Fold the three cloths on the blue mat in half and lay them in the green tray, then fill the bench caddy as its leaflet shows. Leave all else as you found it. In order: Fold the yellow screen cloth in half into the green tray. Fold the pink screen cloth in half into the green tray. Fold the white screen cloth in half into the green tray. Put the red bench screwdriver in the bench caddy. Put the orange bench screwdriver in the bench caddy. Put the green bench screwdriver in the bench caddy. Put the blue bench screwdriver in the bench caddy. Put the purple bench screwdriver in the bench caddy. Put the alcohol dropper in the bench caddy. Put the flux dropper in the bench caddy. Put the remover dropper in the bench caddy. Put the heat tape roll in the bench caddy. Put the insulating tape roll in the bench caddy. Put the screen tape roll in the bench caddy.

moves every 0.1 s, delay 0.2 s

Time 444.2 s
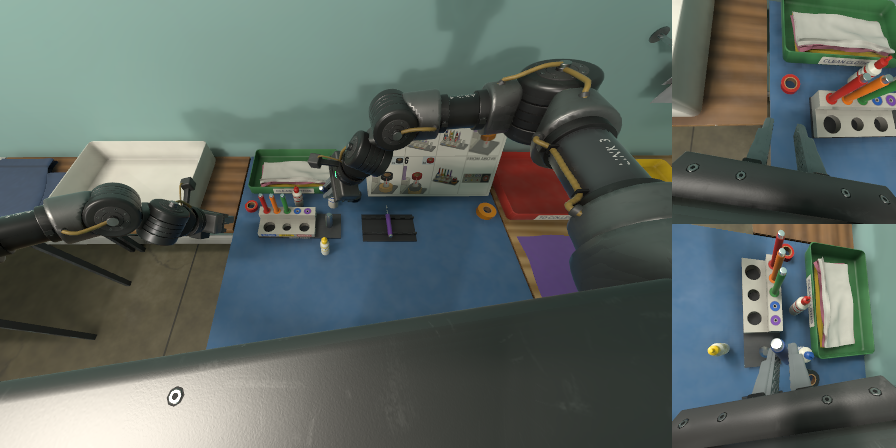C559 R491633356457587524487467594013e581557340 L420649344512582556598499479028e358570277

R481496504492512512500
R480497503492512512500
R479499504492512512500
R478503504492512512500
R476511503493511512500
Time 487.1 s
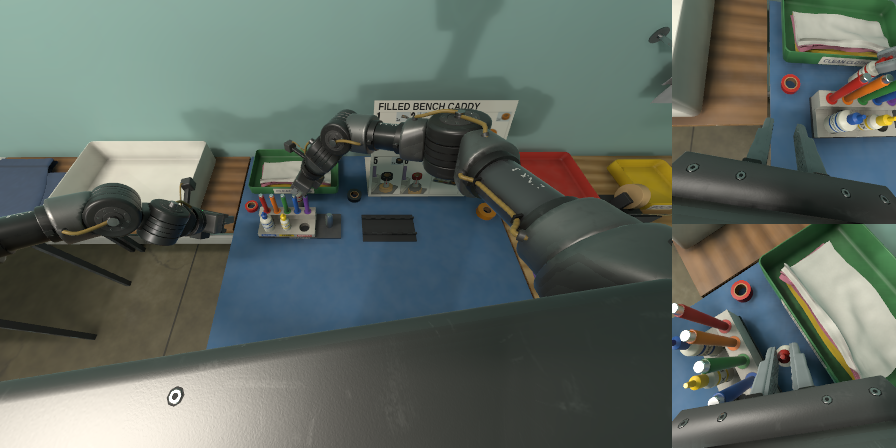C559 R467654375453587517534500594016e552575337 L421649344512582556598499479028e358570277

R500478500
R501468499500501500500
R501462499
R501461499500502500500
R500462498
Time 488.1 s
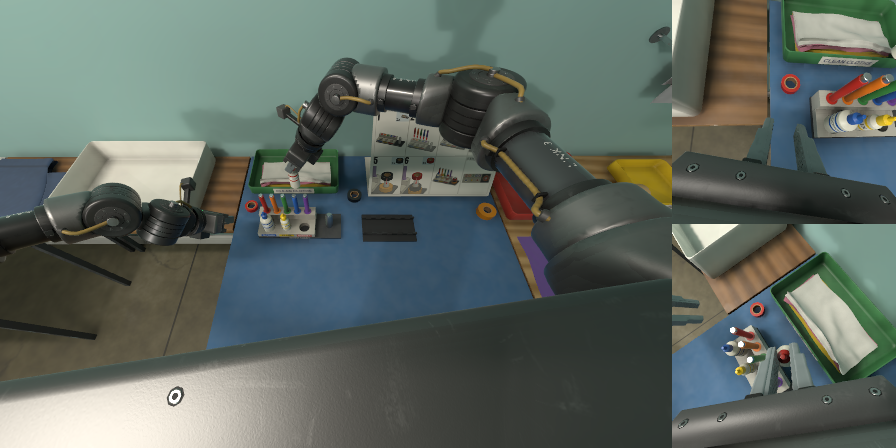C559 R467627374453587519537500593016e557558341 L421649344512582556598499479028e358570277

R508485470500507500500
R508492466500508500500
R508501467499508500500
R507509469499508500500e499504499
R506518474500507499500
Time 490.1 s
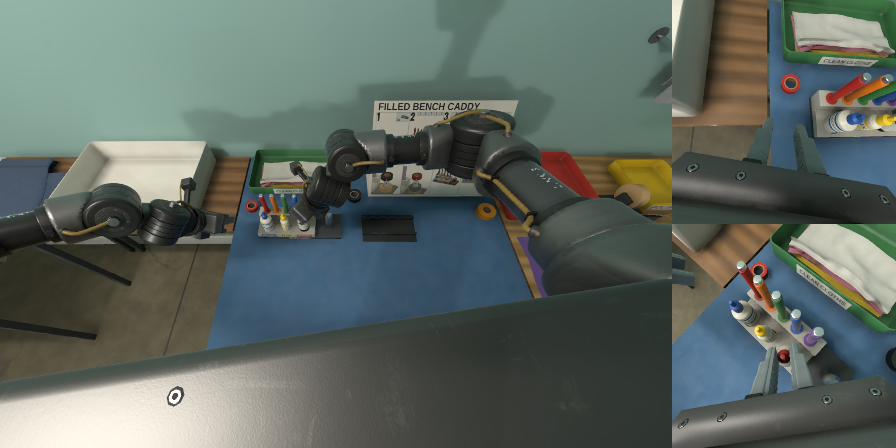C559 R473646348459587529558500582016e562575338 L421649344512582556598499479028e358570277

R500504500
R500504500
R500504500
R501504500
R501503500
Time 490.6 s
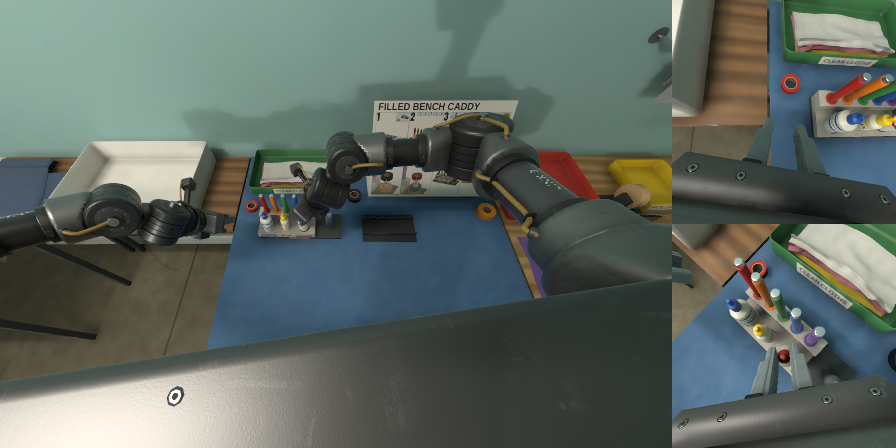C559 R473648348459587529558500582016e562576338 L421649344512582556598499479028e358570277

R500502500
hold
hold
hold
R500502500
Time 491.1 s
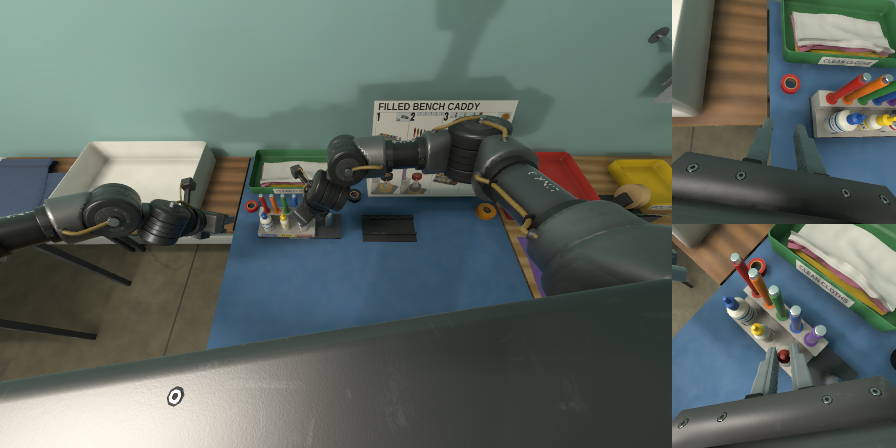C559 R473649348459587529558500582016e562577337 L421649344512582556598499479028e358570277

R501505500
R501506500
R500506500
R500504499
R500503499
hold
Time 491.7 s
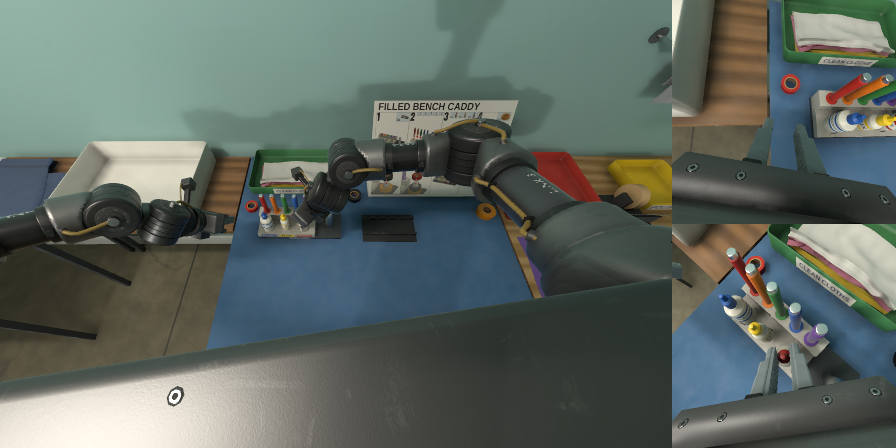C559 R473651348459587529558500582016e563579337 L421649344512582556598499479028e358570277

hold
R500500500500500500512
hold
hold
hold
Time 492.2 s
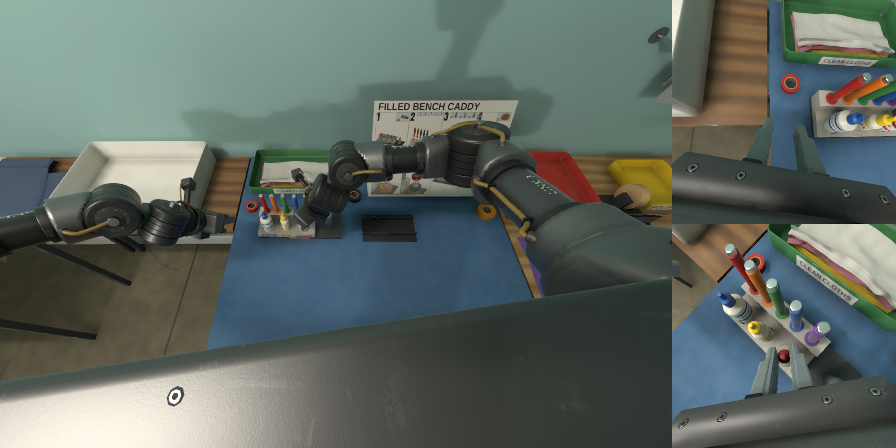C559 R473652348459587529558500582018e563579337 L421649345512582556598499479028e358570277

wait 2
R502497499
R503494498
R505490497
R506487495
R508482494
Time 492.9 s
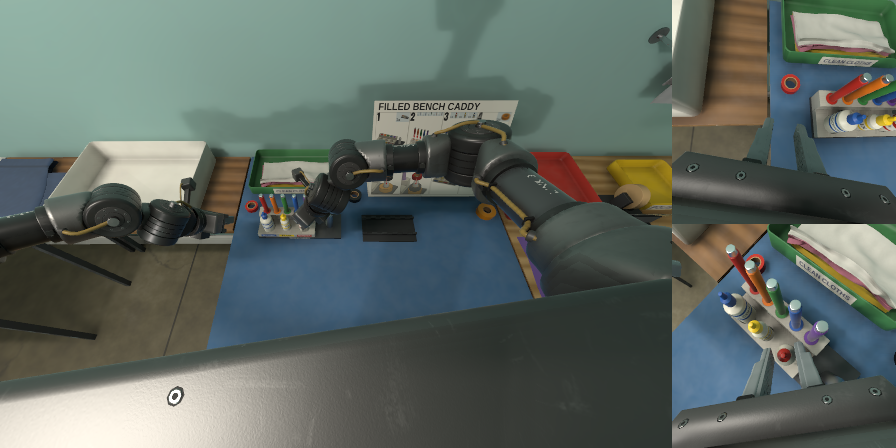C559 R474651348459587529558500582028e564578337 L421649344512582556598499479028e358570277

R509480493
R507486496
R503495498
hold
hold
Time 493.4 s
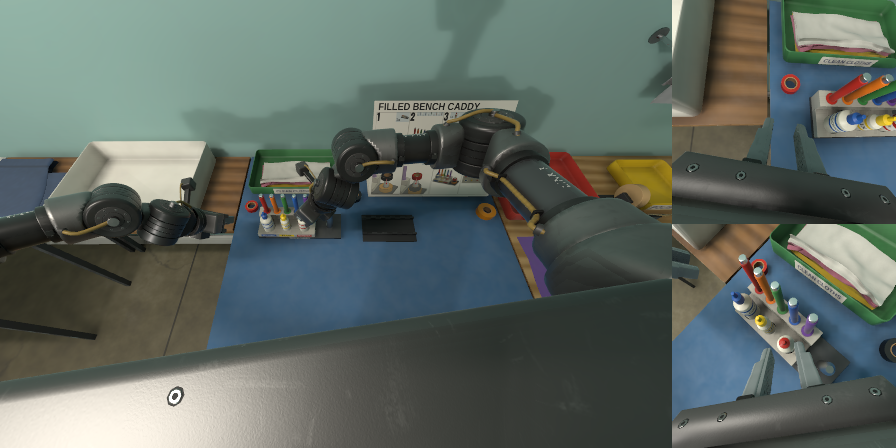C559 R478643345459586529558500582028e566574338 L421649345512582556598499479028e358570277

hold
R510497499500502500540e508494502
R522493497500504500540
R536490497500507500540
R545491496499509500533
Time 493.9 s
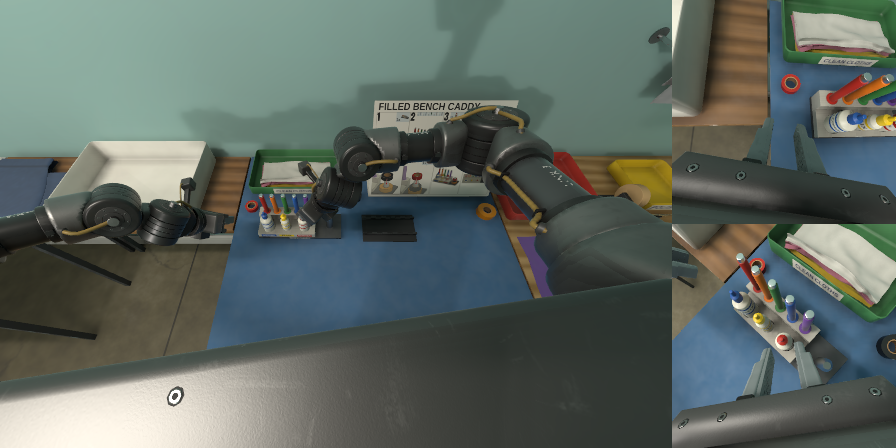C559 R480642345460587530559500581034e567573338 L421649344512582556598499479028e358570277

R550493498499510501500
R551496500500510500500
R552500502500511500500e543494491
R553503504500511500500
R553506505500512500500
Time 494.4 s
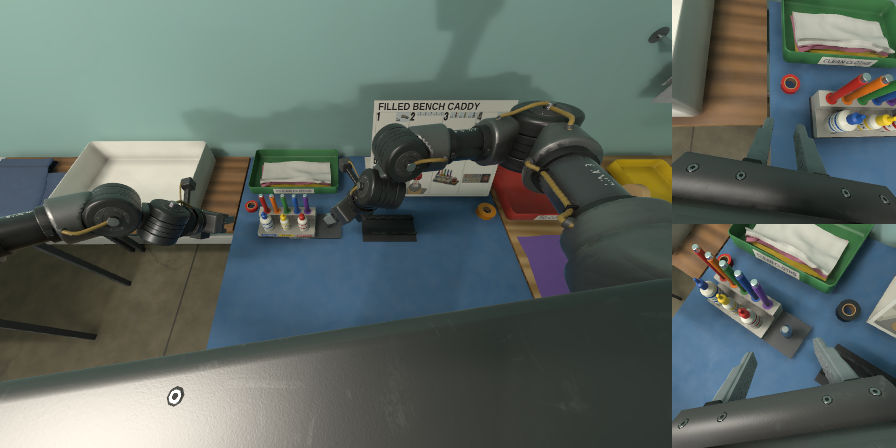C559 R503639344464586535571500570074e585570337 L420649344512582556598499479028e358570277

R553507505500512499500
R553506505500512499500
R553506505500511500500
R552506505500511500500
R553506505500512500500e542496470
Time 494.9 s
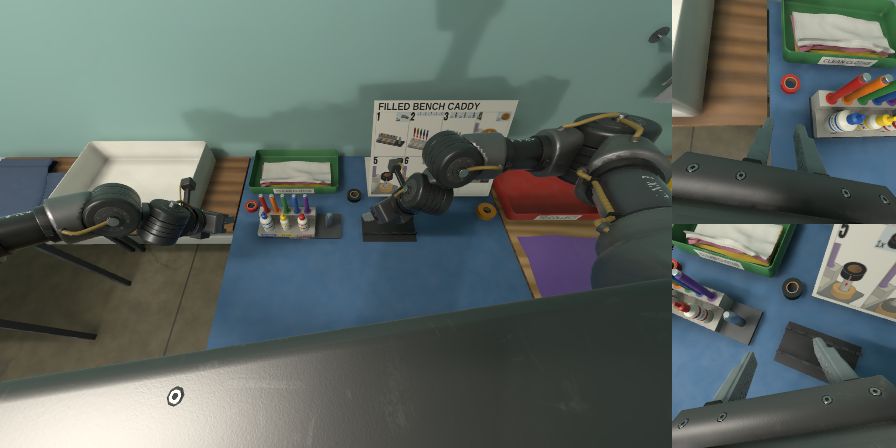C559 R531641347473587542584500554074e608570329 L421649344512582556598499479028e358570277

R553506506500512500500e540493469
R553506505500512500500
R552506505500511500500
R553506505500511500500
R553506505500512500500
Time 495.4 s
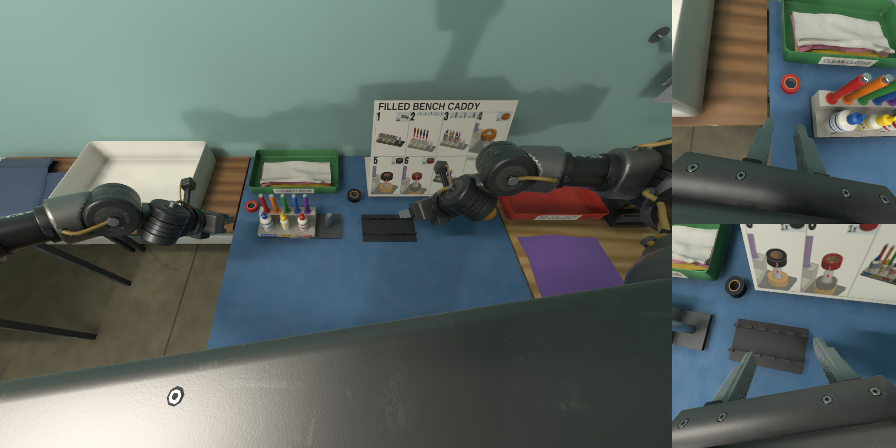C559 R557645350482587547594500535074e629568313 L420649344512582556598499479028e358570277

R553506505500512500500
R552508506500512500500
R551510507500512500500
R550513509500511500500
R549515510500511500500e509494484
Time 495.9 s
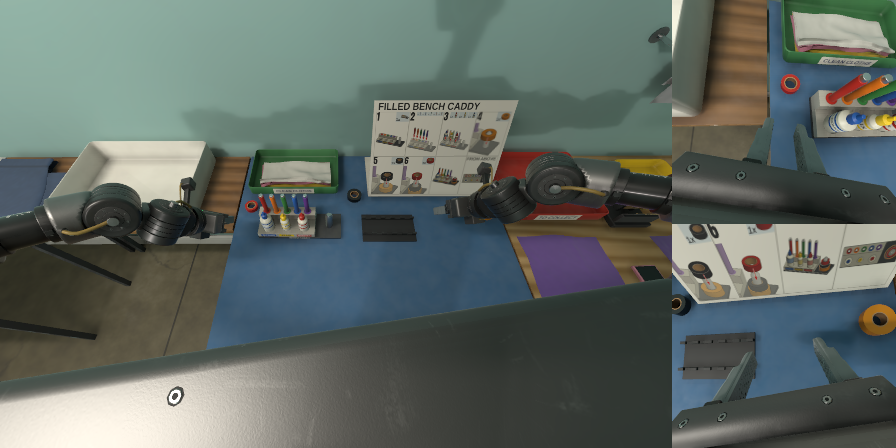C559 R585648353492587549599501515074e644565296 L420649345512582556598499479028e358570277

R548517511500512500500e506496489
R548518511500512499500e504499492
R549519511500512499500e503502493
R547518511500511500500e502501496
R539515509501509500500
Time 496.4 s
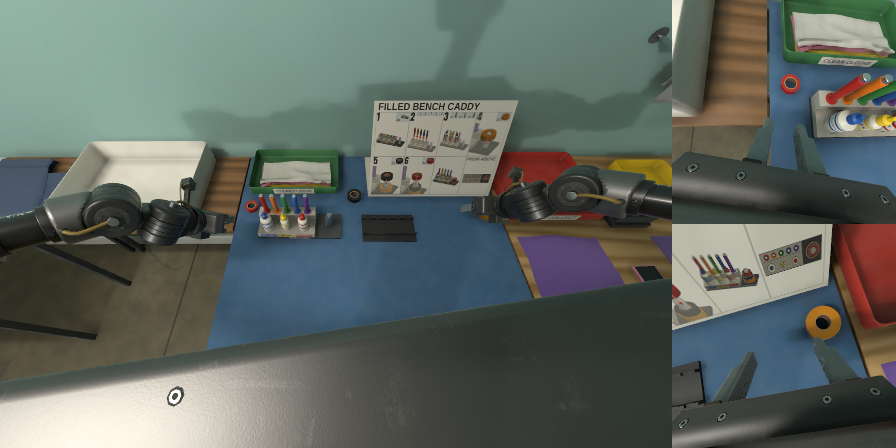C559 R610657358502587549600500495074e648563288 L421649344512582556598499479028e358570277

R528511506501507500500
R515506503
hold
hold
hold
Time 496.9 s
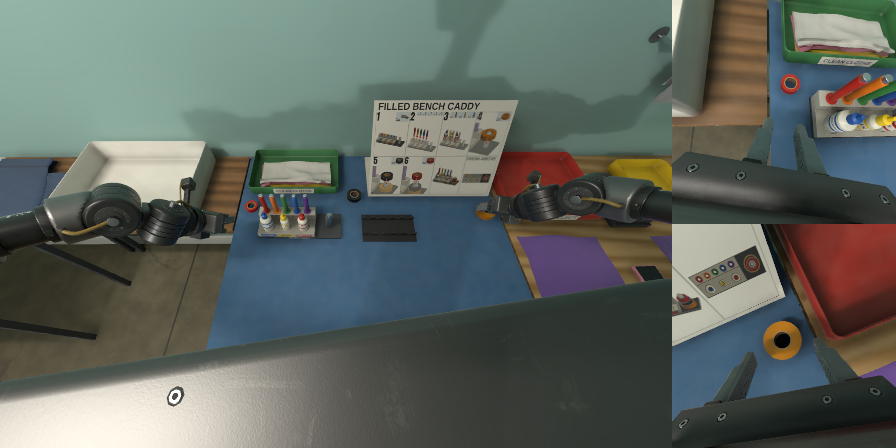C559 R625663362508587549598501483074e649564286 L420649344512582556598499479028e358570277

hold
R500504505
R500508509499501499500
R500513511
R501514510
R502513507
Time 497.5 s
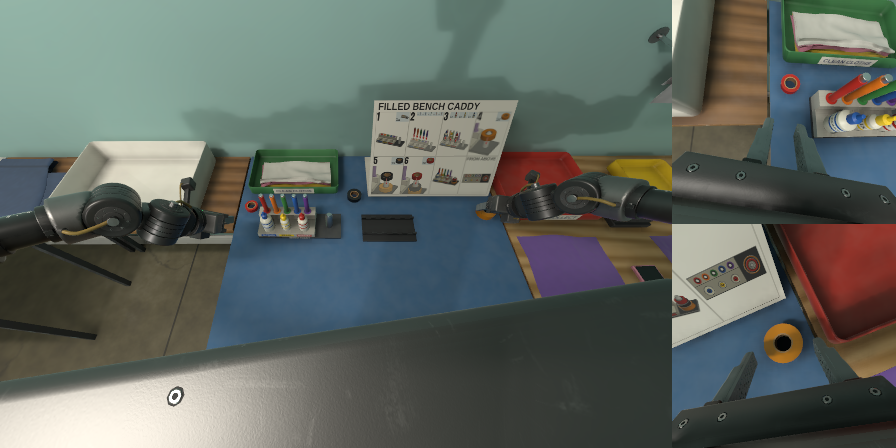C559 R624664364509587549598500482074e648565288 L420649345512582556598500479028e358570277

R501510505
R501507503
R501505502
hold
R499501501
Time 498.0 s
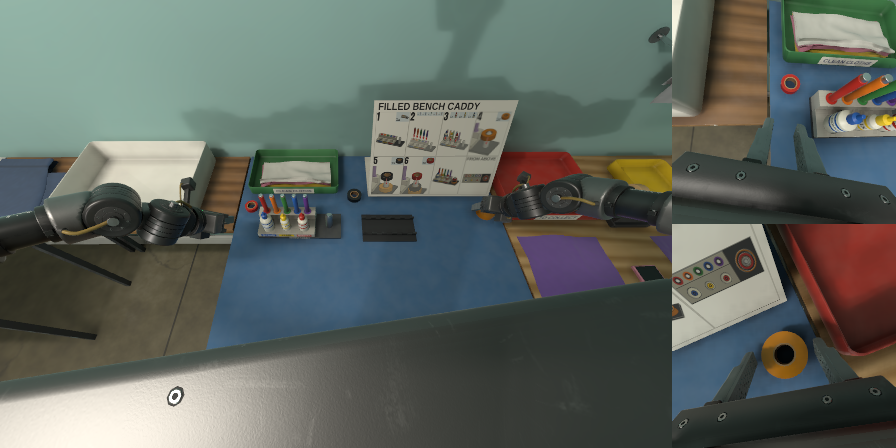C559 R625670367509587548598500482074e645569292 L420649345512582556598500479028e358570277

hold
hold
hold
R500499500500500500494
hold
hold
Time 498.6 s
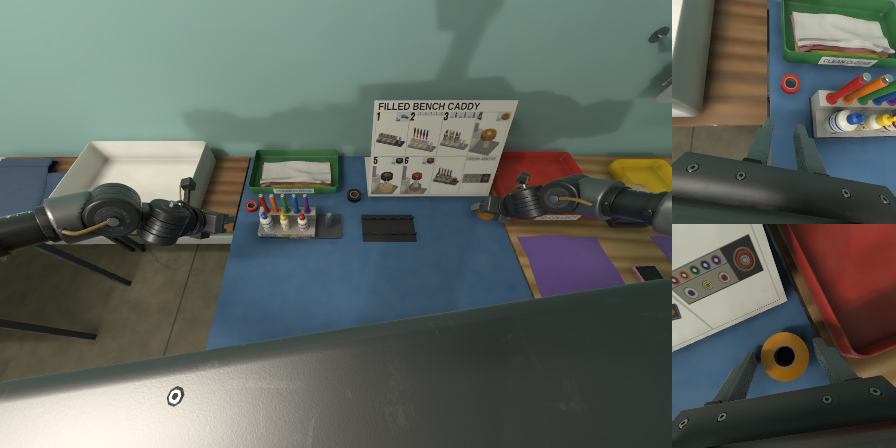C559 R625671368509587548598499482074e644570292 L421649344512582556598499479028e358570277

R500500500500500500494
hold
R500500500500500500494
hold
R500500500500500500494
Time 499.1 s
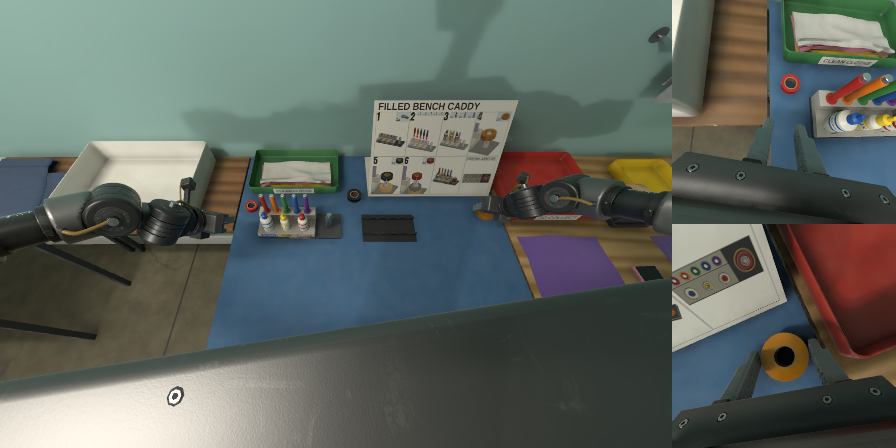C559 R625671368509587548598499482062e644569292 L421649344512582556598499479028e358570277

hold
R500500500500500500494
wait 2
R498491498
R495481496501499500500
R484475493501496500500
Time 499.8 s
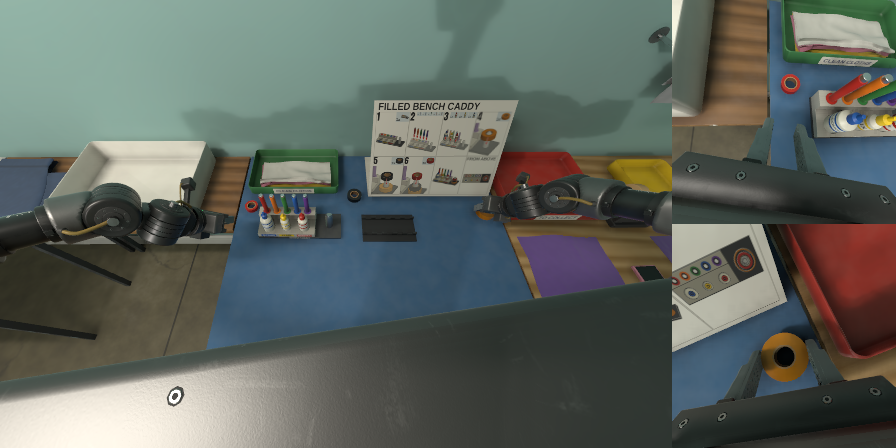C559 R625671368509587548598499482056e644569292 L421649344512582556598499479028e358570277

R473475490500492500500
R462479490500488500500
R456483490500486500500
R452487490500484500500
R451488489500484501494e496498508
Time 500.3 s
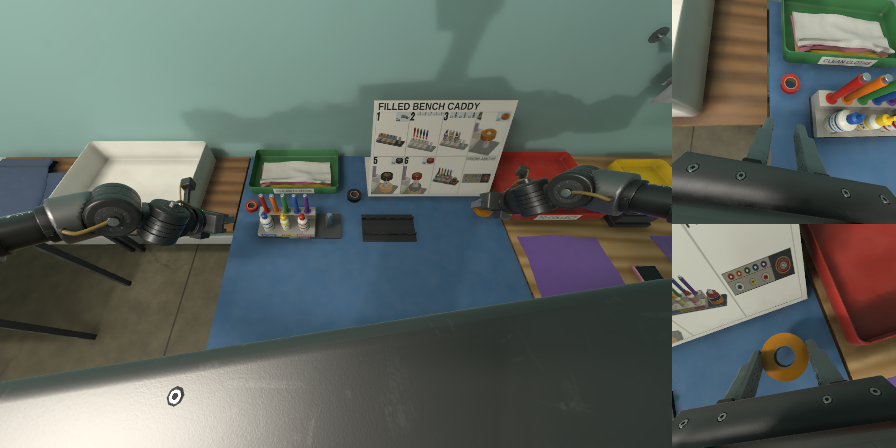C559 R615660364505586550600499492056e647565289 L420649345512582556598499479028e358570277

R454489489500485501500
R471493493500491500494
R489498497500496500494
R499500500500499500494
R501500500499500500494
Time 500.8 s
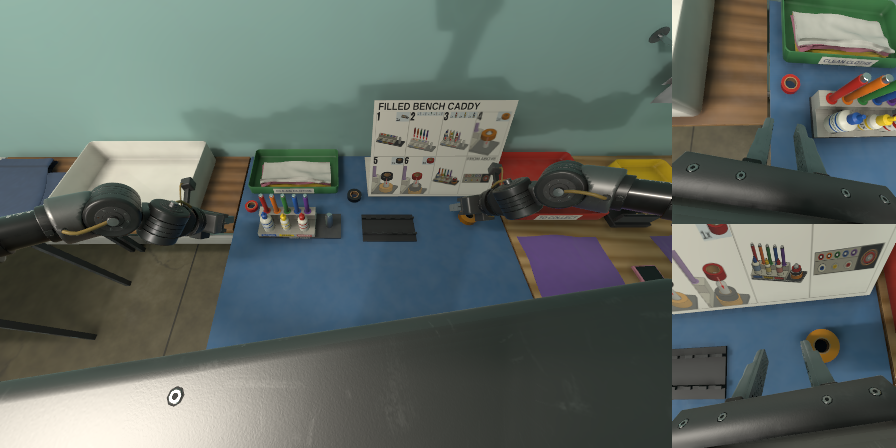C559 R593654359492586550599500516044e646564292 L421649344512582556598499479028e358570277

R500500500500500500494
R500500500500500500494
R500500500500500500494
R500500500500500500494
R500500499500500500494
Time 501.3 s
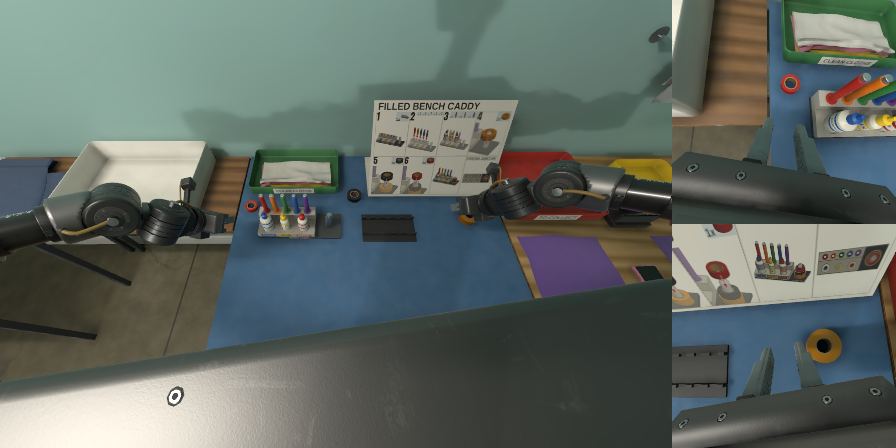C559 R593654359492586550599499517028e646564293 L421649344512582556598499479028e358570277

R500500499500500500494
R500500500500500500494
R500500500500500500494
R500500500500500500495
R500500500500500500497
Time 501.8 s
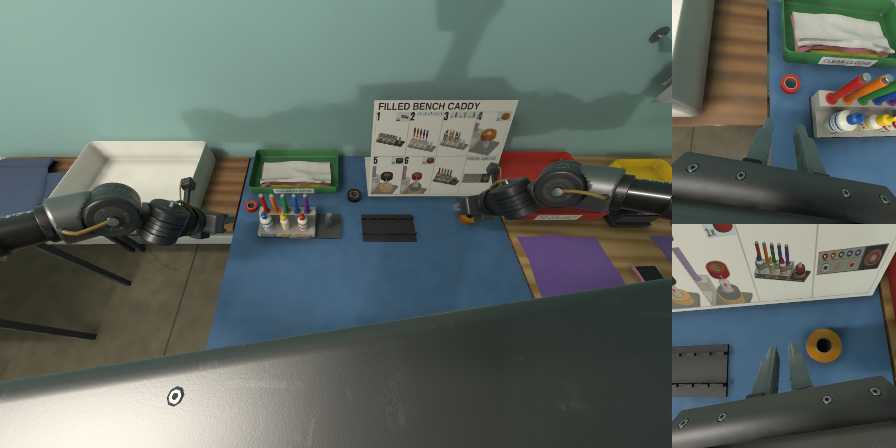C559 R593654359492586550599500517014e646564293 L420649344512582556598499479028e358570277

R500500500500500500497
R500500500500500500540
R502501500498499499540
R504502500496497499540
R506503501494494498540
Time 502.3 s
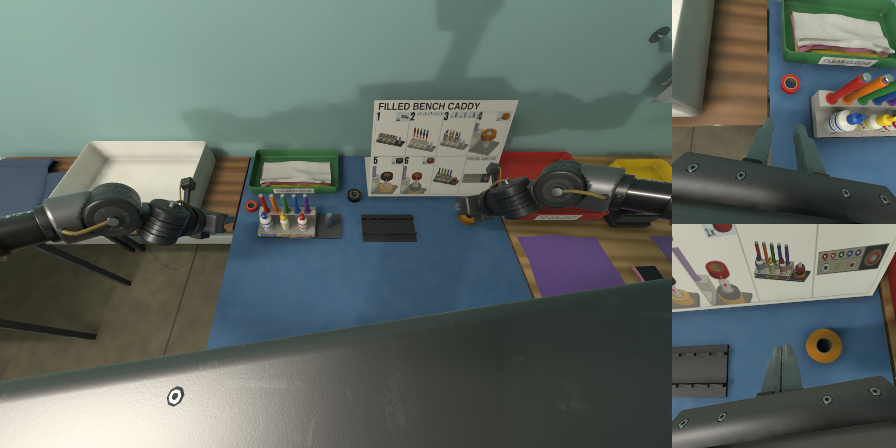C559 R593654359492587549599500517000e646564293 L420649344512582556598499479028e358570277

R509505502492493497540
R510506502491492496533
R511506502490491496500
R510505502490491496500
R511505502490492496500
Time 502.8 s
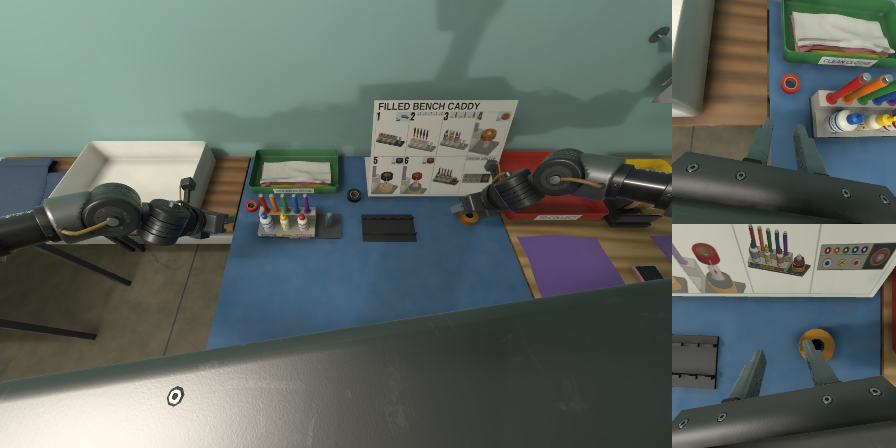C559 R597657360491593537596498528064e643564297 L420649344512582556598499479028e358570277

R511506502490492495500
R511506502490491496500
R511505502490491496500
R512505501490492496500
R511506501490492495500
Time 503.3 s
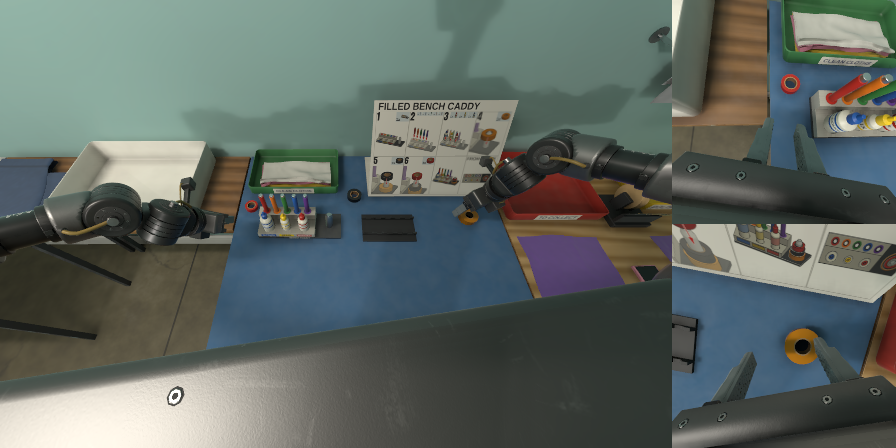C559 R602659361493598521591497542076e639564303 L420649344512582556598500479028e358570277

R511506501490492495500
R509505502491492496500
R507503502494494498500
R504501501497497499500
hold
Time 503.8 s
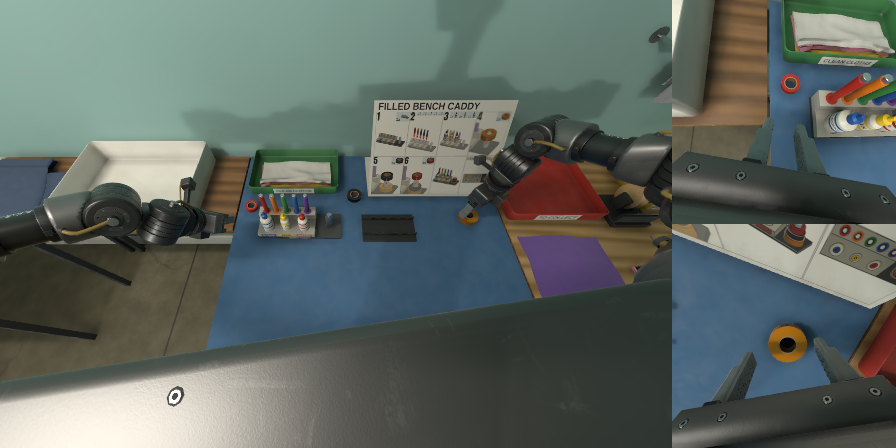C559 R608662361499600503583499555076e632564311 L421649344512582556598499479028e358570277

hold
hold
hold
R500506499499500499500
R500512497
R500517497
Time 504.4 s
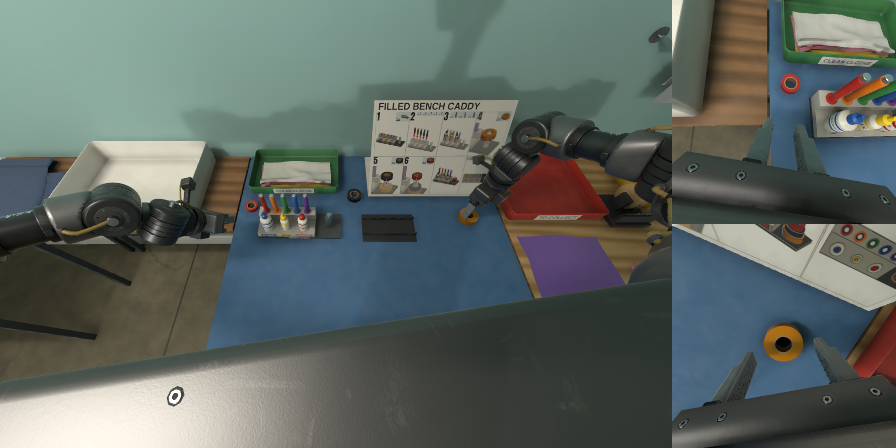C559 R609662362500600500582500557076e631565313 L421649344512582556598499479028e358570277

R501517499
R500515500
R500512500
R500508500
R500506500
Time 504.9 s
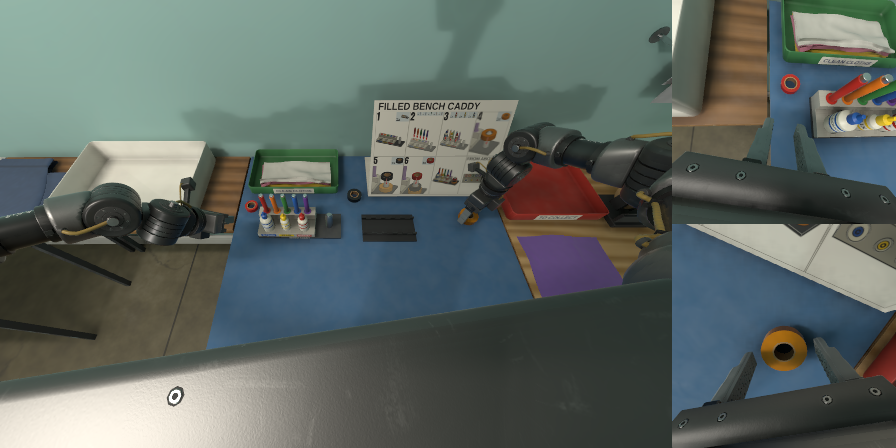C559 R609671361501600499582500557076e628569314 L420649344512582556598499479028e358570277

hold
hold
hold
R500499500500500500460
R500500500500500500460
R500500500500500500460
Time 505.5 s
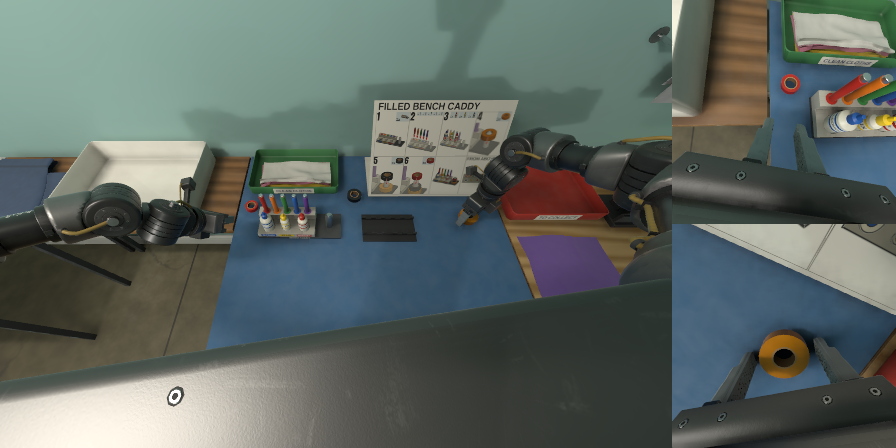C559 R609673361501600499582500557076e627570314 L420649344512582556598499479028e358570277

R500500499500500500460
R500500499500500500490
R500500500500500500490
R500500500500500500490
hold
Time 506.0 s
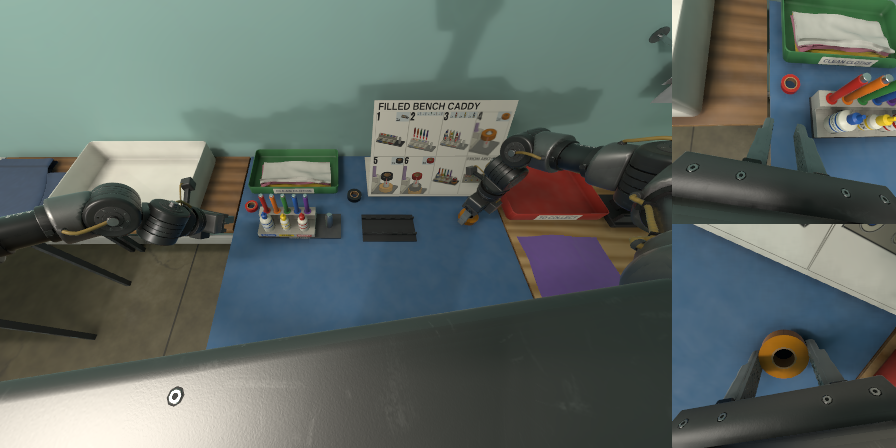C559 R609673361501600499582500557056e627570314 L421649345512582556598499479028e358570277

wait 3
R500497500
R500494500
R500489500e503491500
R500486500
R499483500
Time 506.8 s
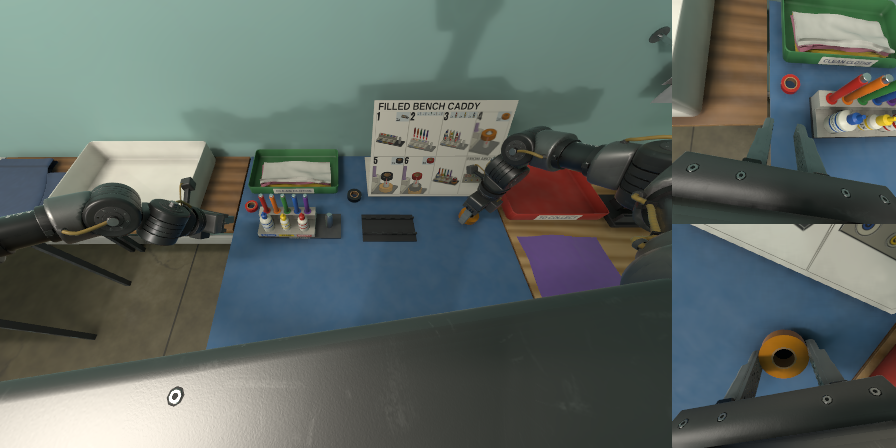C559 R609671361501600499582500557056e628570314 L420649344512582556598499479028e358570277

R499484500
R500487500
R501491500
R500495499
hold
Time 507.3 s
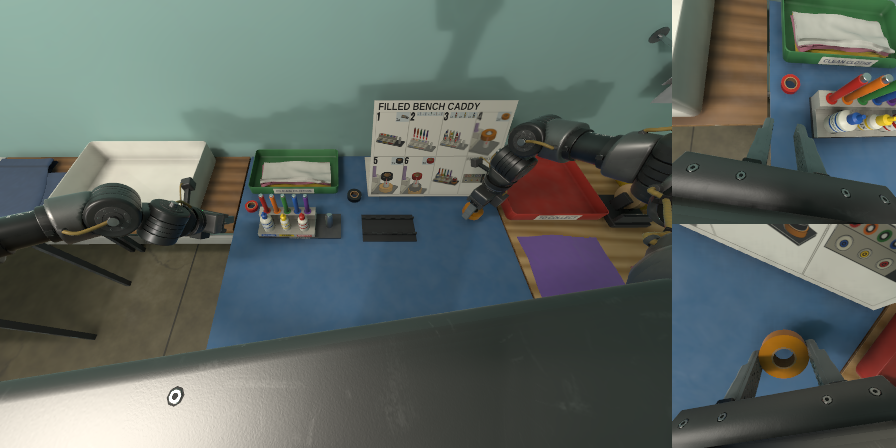C559 R609664361501600500582500557056e630565313 L421649344512582556598499479028e358570277

hold
hold
R492498499500498500500
R483495498500496500500
R472492497500494500500
R465491495500493501500
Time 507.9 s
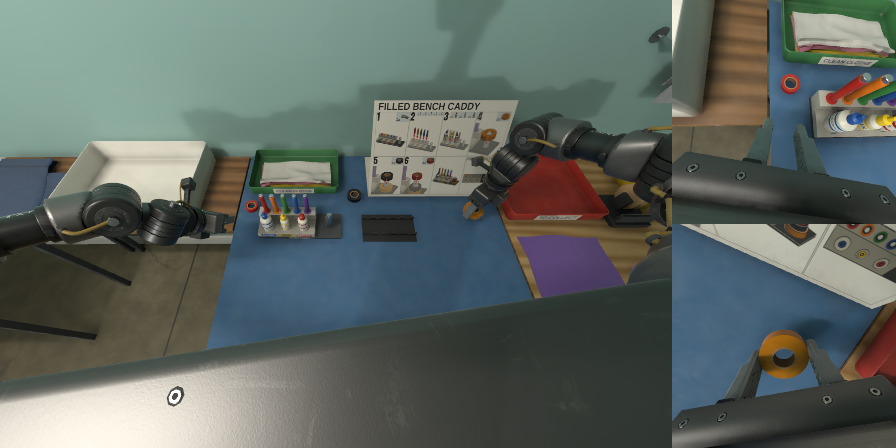C559 R608663361501600499582500558056e630565313 L420649344512582556598499479028e358570277

R460490495500492501500
R459490495500492500500
R460490495500492500500e486497513
R460491495500492500500e485495514
R460492495500491501500
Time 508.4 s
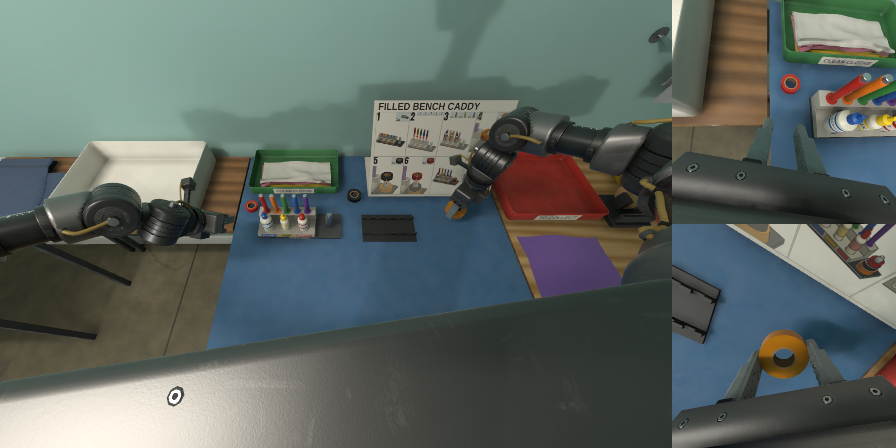C559 R590659359500600500574500568056e626564317 L420649345512582556598499479028e358570277

R459493496500491500500
R459494497500491500500e475494519
R459495497500492500500e472493520
R459496497500491500500e472495518
R459496497500491500500e470494518
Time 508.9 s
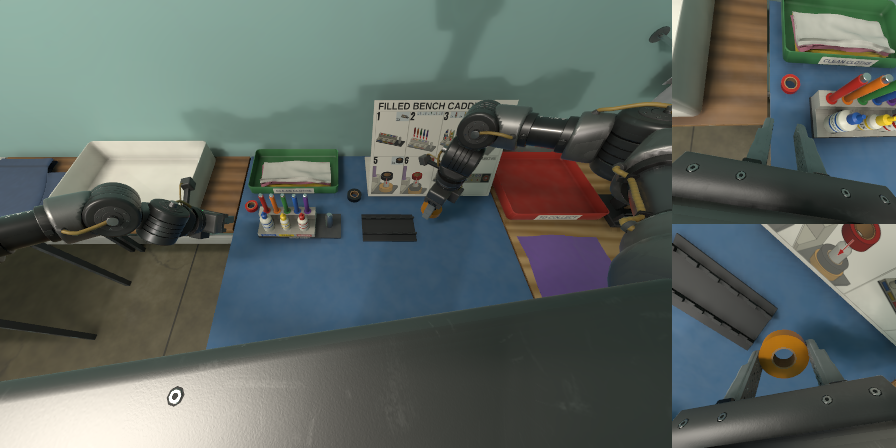C559 R570655356500600500562500578056e616562325 L420649344512582556598500479028e358570277

R460496497500491500500e468490518
R459495498500491501500e468493516
R459495498500491501500e467497514
R459496497500492500500
R459496497500492500500e464496512
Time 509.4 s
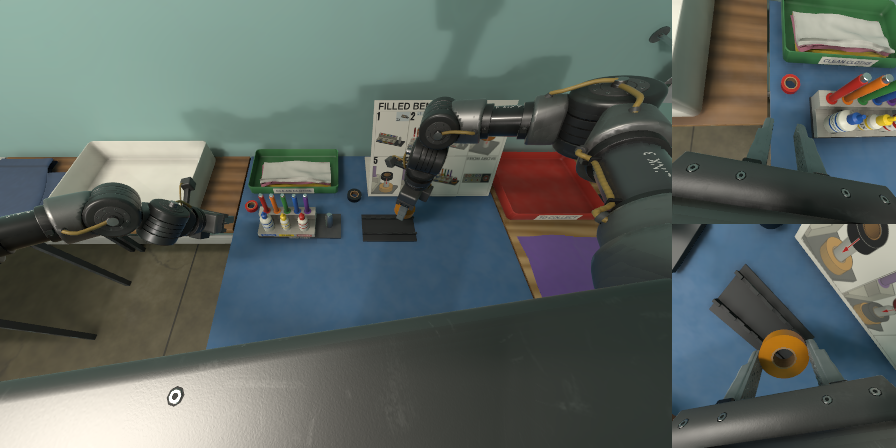C559 R546652355500600500548500588056e597559336 L421649344512582556598499479028e358570277

R458496497500491500500e461490512
R459495498500491500500e459489511
R459495497500491500500
R459496497500491500500
R459496498500491500500
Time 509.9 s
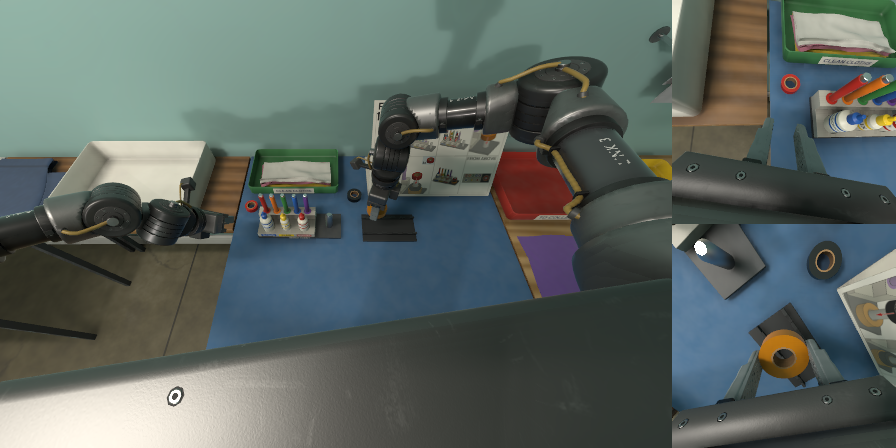C559 R526650353500600500534500594056e577555341 L421649344512582556598499479028e358570277

R460498498500493500500
R459499499500494500500
R459501499500495501500
R461503499501496501500
R473506499501497500500
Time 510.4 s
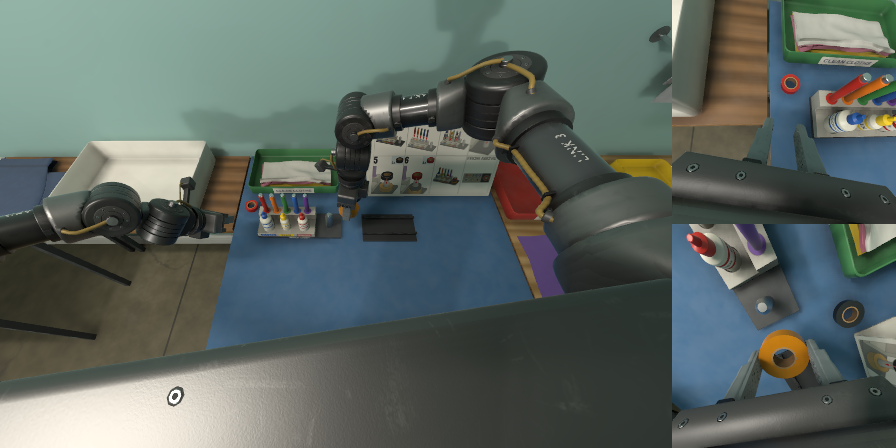C559 R507649352500600500522500598056e561556342 L421649344512582556598500479028e358570277

R484507500
R493505500
Re495498500
hold
hold
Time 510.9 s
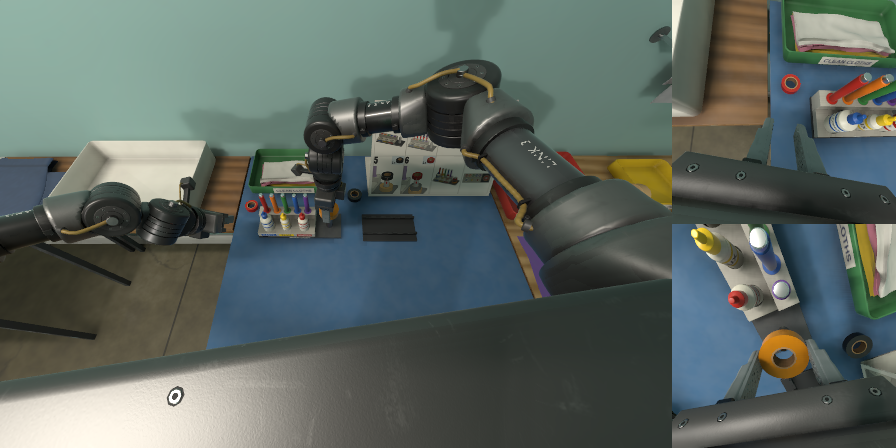C559 R494652352500600500518500598056e548558340 L421649344512582556598499479028e358570277

R500500500
R500502500
R501504500
R500507499
R500508499
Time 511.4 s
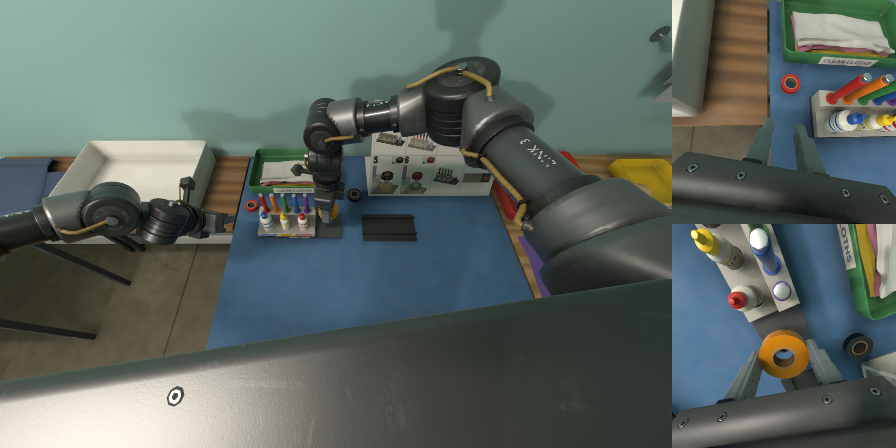C559 R494652352500600501518499598056e548557341 L421649344512582556598499479028e358570277

R500508500
R501507501
R501506500
R500506499
R500505500
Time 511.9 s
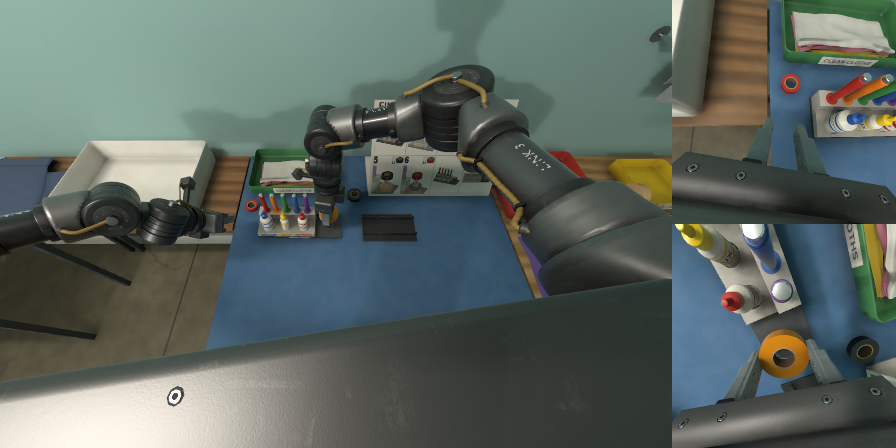C559 R494656352500600500518500598056e547560340 L421649344512582556598499479028e358570277

hold
hold
R500499500
hold
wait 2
R500506500
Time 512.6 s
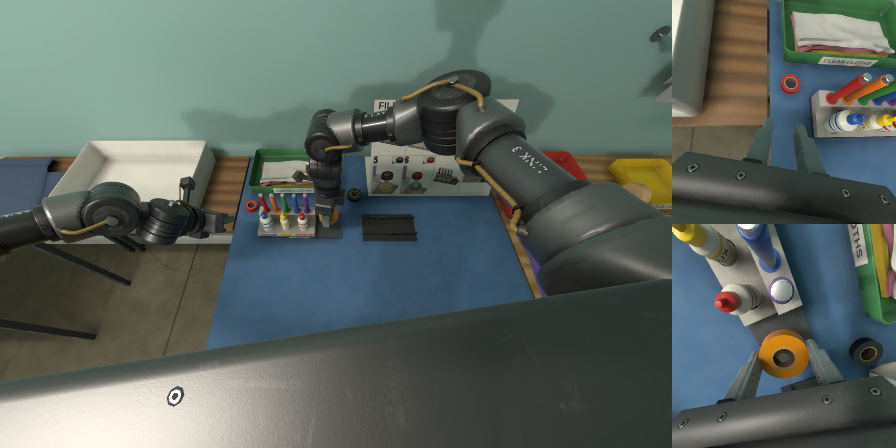C559 R494657352500600501518499598056e547561340 L421649344512582556598499479028e358570277

R500512500
R501516500
R500515500
R500515499
R500514499
R500515500
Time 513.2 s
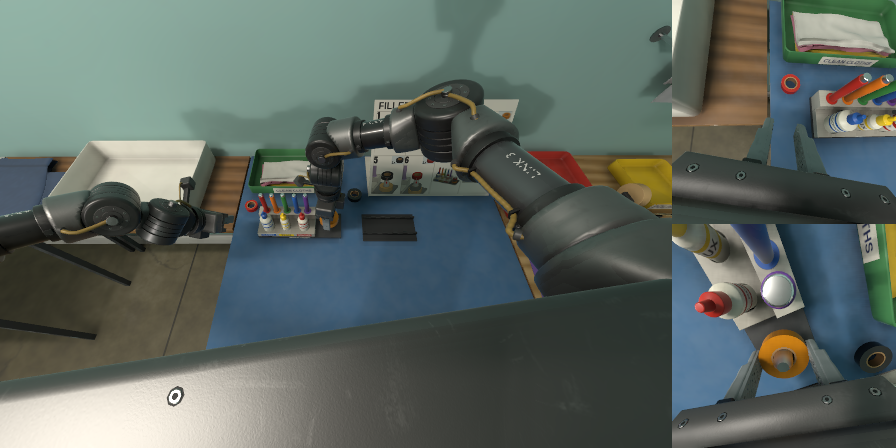C559 R494663352500600500518500598056e546565339 L421649344512582556598499479028e358570277

R500514500
R500510500
R500505500
hold
hold
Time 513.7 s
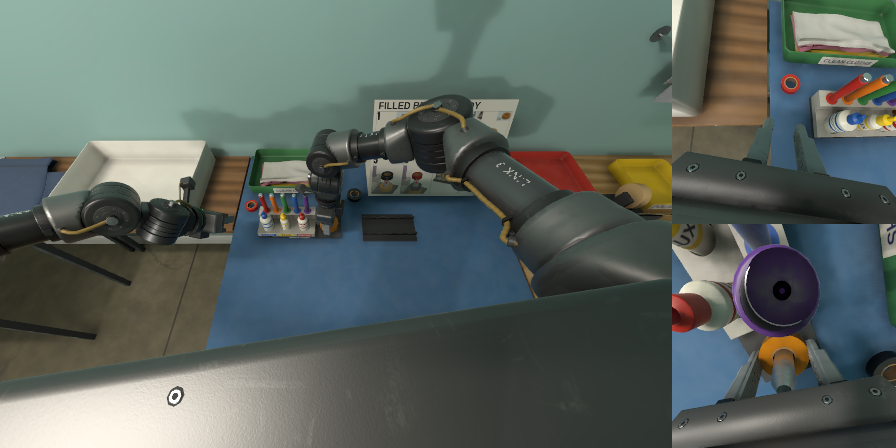C559 R494670352500600500518500598056e545570337 L421649344512582556598499479028e358570277

hold
R500501500500500500511
R500499500
hold
hold
hold
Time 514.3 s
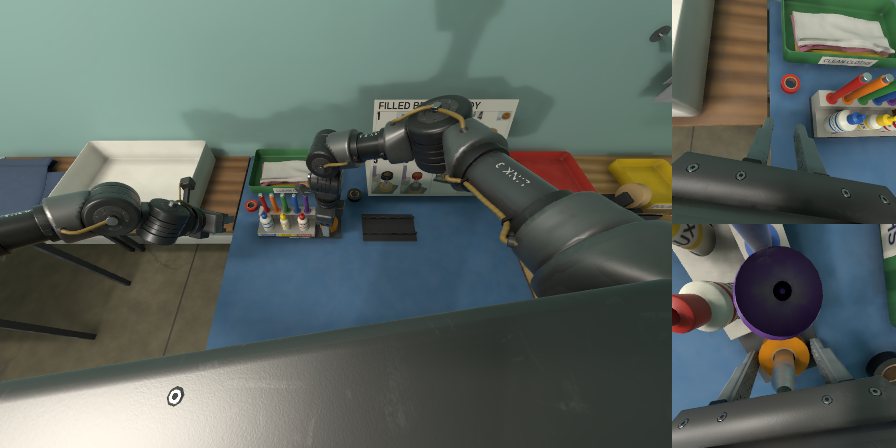C559 R494670352500600500517500598067e545570337 L421649344512582556598499479028e358570277

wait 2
R500497500
R501493500
R501488500
R503484500
R510480500500498500500
